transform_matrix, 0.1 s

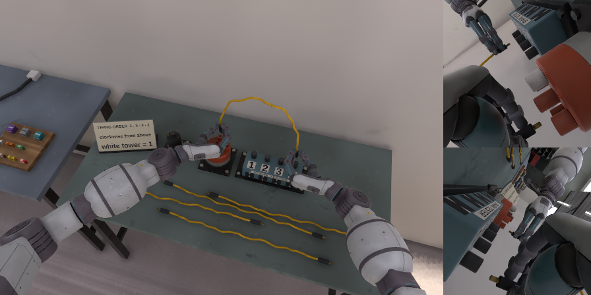R 824 -226 155, 91 42 0, -42 91 0, 6, tips 20 41 153, 34 68 155, 9 67 156. L 851 65 172, 100 -9 0, 10 100 0, 7, tips 21 -45 153, 33 -74 154, 8 -70 154. Camera 143 -172 1149, 53 17 -83, 29 -96 -2
right matrix: 0.001 -0.422 0.907 0.824 0.001 0.907 0.422 -0.226 -1.000 0.001 0.002 0.155; gripper: 0.006; thumb: 0.020 0.041 0.153; index: 0.034 0.068 0.155; middle: 0.009 0.067 0.156
left matrix: 0.002 0.095 0.995 0.851 -0.004 0.995 -0.095 0.065 -1.000 -0.004 0.003 0.172; gripper: 0.007; thumb: 0.021 -0.045 0.153; index: 0.033 -0.074 0.154; middle: 0.008 -0.070 0.154

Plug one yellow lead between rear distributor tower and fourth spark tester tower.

right matrix: -0.045 -0.420 0.907 0.818 0.092 0.902 0.422 -0.234 -0.995 0.102 -0.002 0.145; gripper: 0.000; thumb: 0.024 0.068 0.143; index: 0.031 0.054 0.150; middle: 0.007 0.053 0.148
left matrix: -0.004 0.104 0.995 0.849 0.023 0.994 -0.104 0.068 -1.000 0.022 -0.007 0.161; gripper: 0.000; thumb: 0.024 -0.069 0.143; index: 0.032 -0.064 0.151; middle: 0.008 -0.059 0.149
